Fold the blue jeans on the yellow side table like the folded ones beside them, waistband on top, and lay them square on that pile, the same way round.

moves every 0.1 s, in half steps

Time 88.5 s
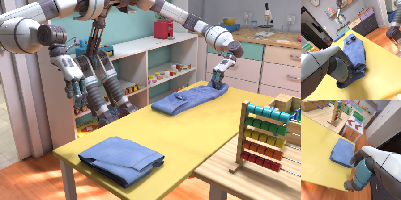C523 R424610509494600507562509422068t521514653i530602654m506603655e311558581 L593656658487598485564520574000t523447650i530428654m506431653e568578777

L495482496
L494470494t502479491m500506497
L494460494i500519493m500506497e507480508
L493454492e508478507
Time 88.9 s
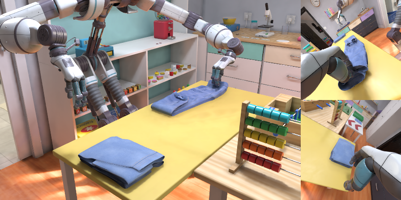C523 R424610509494600507562509422068t521514653i530602654m506603655e311558581 L592650657487598485564520574000t523447651i529428654m506432652e568575778

L492450491m501506498e507478508
L490448487t502479491i500520492
L489444485502500499500
L485442481505500497500t501478491m500505498
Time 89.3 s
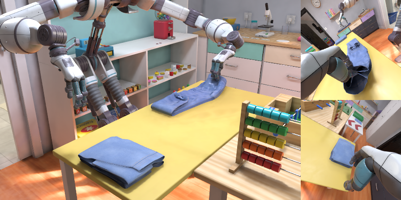C523 R424610509494600507562509422068t521514653i530602654m506603655e311558581 L590639655487598485564519574000t524447651i531429654m506433652e570571779

L478440478506500494500
L475440473508500493500m500505497
L473442469509500492500t501478490i498521492m500506497e518474483
L470442464509500492500e521474476
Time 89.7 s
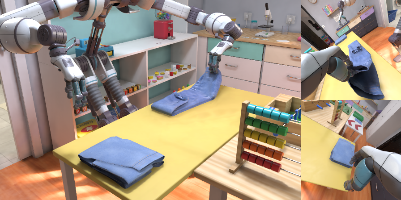C523 R424610509494600507562509422068t521514653i530602654m506603655e311558581 L585627649492599491565512575000t524446651i532429655m506434652e573567777

L470446464509500492500
L466450462511500491500t501477490m501505498
L464452458513500490500
L462456455513500490500
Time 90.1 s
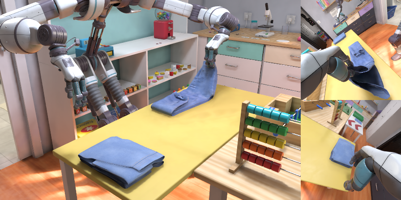C523 R424610509494600507562509422068t521514653i530602654m506603655e311559581 L579616642499600499565501576000t524446651i532429655m506435652e577563769

L462462455512500489500i497521491
L462466455512500489500m500505498
L461470456513500490500e520484438
L463474457513500490500
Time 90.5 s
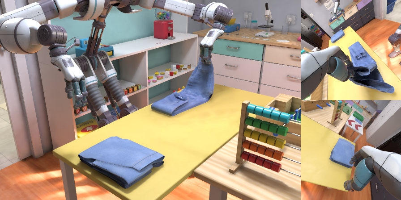C523 R424610509494600507562509422068t521514653i530602654m506603655e311559581 L571609633507599508565489575000t524446651i531429655m506435652e581561758

L463480457512500489500t501476489
L464486458512500489500
L465484460512500489500
L467486463511502491500
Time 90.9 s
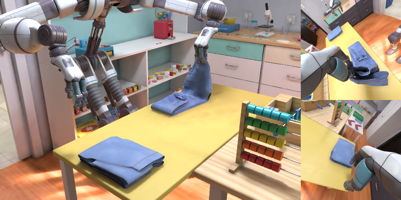C523 R424610509494600507562509422068t521514653i530602654m506603655e311558581 L565606626514598516564479574000t524446651i531429655m506435652e584559744

L471490466509502492500
L475494468508500493500
L477496472508500493500e503488454
L480496477506500494500
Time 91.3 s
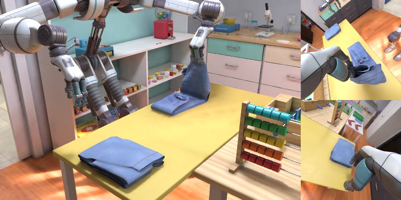C523 R424610509494600507562509422068t521514653i530602654m506603655e311558581 L559604618520595523563469572000t524446651i531429655m506435652e585557732

L485496481504500495500
L489500488503500498500
L493498492
hold
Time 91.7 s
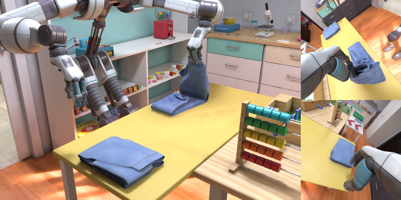C523 R424610509494600507562509422068t521514653i530602654m506603655e311558581 L556603616522594526562466571000t524446651i531429655m506435652e585556727

hold
hold
hold
hold
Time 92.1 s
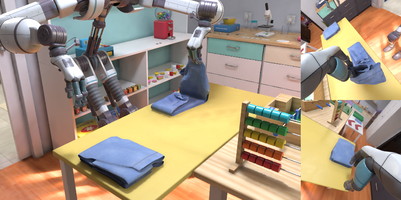C523 R424610509494600507562509422068t521514653i530602654m506603655e311558581 L556603616522594526562466571000t524446651i531429655m506435652e585556727

hold
hold
hold
hold
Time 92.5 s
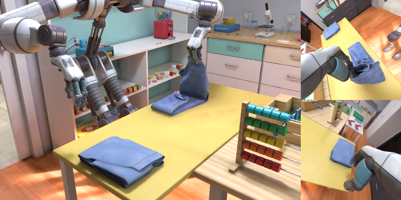C523 R424610509494600507562509422068t521514653i530602654m506603655e311558581 L556603616522594526562466571000t524446651i531429655m506435652e585556727

L496500498501500497500
L494500494
L490500487503500498500
L487500482505500497500
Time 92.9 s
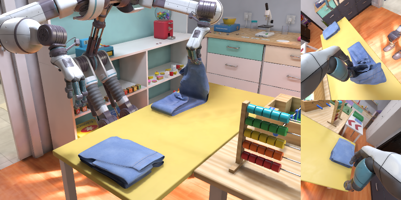C523 R424610509494600507562509422068t521514653i530602654m506603655e311558581 L555603614523594527562465570000t524446651i531429655m506435652e585556725

L482502476506500494500
L479504471506500494500
L475504468508500493500
L473506465508500493500
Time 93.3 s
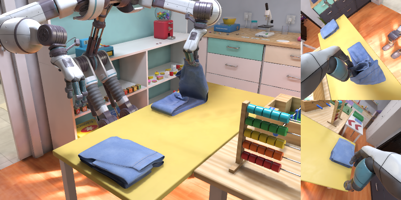C523 R424610509494600507562509422068t521514653i530602654m506603655e311558581 L551604609527591531560459569000t524446651i531429655m506436652e584556716

L471510461508500491500e491492436
L468512461510500490500e489490433
L466512457510500490500e486492427
L466514457511500491500e481496428
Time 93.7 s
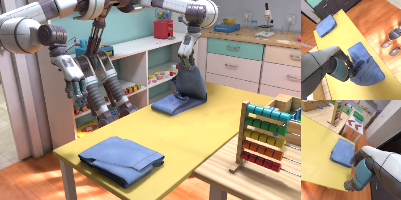C523 R424610509494600507562509422068t521514653i530602654m506603655e311558581 L545606601533587537557450566000t524446651i531429655m506436652e581554702

L466520457511500491500m501505498e479498427
L468522456510500490500
L466532457510500490500
L466536457510500490500
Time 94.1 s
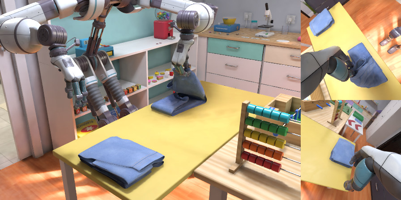C523 R424610509494600507562509422068t521514653i530602654m506603655e311559581 L538611593538581545553441561000t524446651i531429655m506436652e576555686

L468544461510500490500
L469546462509502492500
L471546466509502492500
L473546469508500491500
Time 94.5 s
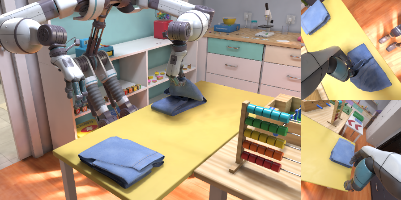C523 R424610509494600507562509422068t521514653i530602654m506603655e311559581 L532620585543575551549433556000t524446651i531429655m506436652e568558673

L476546475508500491500e466508453
L480546477508502493500
L482544480506502494500
L481546483504500495500
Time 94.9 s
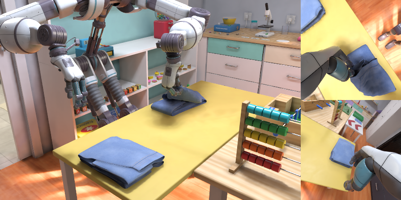C523 R424610509494600507562509422068t521514653i530602654m506603655e311558581 L527630580547569555545427552000t524446651i531429655m506436652e561560664

L487540485504500495500
L489536488504500495500
L491530492502500496500
L492526493502500496500
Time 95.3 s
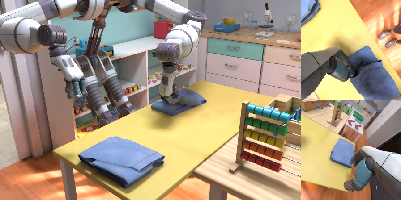C523 R424610509494600507562509422068t521514653i530602654m506603655e311558581 L525637578549565557543424549000t524446651i531429655m506436652e556564659

L494518494
L498512497
hold
hold
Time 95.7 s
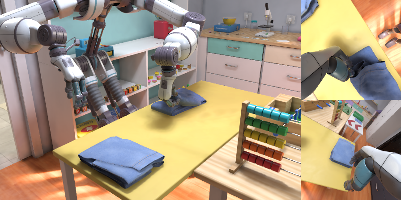C523 R424610509494600507562509422068t521514653i530602654m506603655e311558581 L524640577550564558542423549000t524446651i531430655m506436652e554565658

hold
hold
hold
L498500497
L497502495
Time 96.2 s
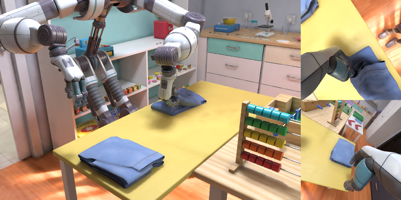C523 R424610509494600507562509422068t521514653i530602654m506603655e311558581 L524640577550565558542424549000t524446651i531430655m506436652e554565658

L493504492
L491506489
L491508484
L491508484
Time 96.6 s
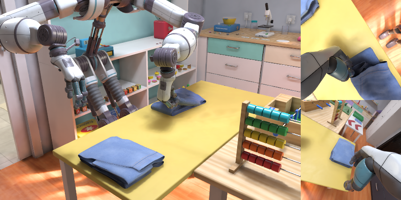C523 R424610509494600507562509422068t521514653i530602654m506603655e311558581 L522641575550564558542424549000t524446651i531430655m506436652e552566656

L492508486e488496484
L493506488
L494504490
L495502491t501477489
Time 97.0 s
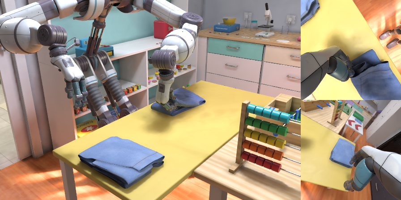C523 R424610509494600507562509422068t521514653i530602654m506603655e311558581 L521643572550564558542423549000t524446651i531430655m506436652e550566653

Lt500486494i498514494m500499499
Lt498505499i498499498m500490501
Lt498518502i499490500m500484502
Lt498521502i500488500m500484502
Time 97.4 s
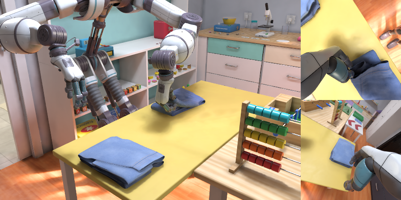C523 R424610509494600507562509422068t521514653i530602654m506603655e311558581 L521643572550564558542424549004t522452651i530427654m506427653e549566653

Lt499517502
Lt499507501i500496500m500496501
Lt500501500
Lm500501500
L499498498
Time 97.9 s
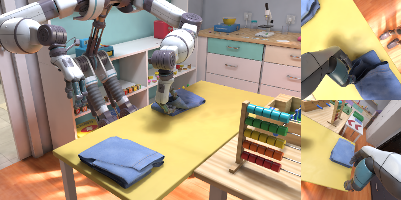C523 R424610509494600507562509422068t521514653i530602654m506603655e311559581 L521643572550565558542424549029t521466653i530417655m506417655e549566653

hold
L499498498
hold
L499498498
hold
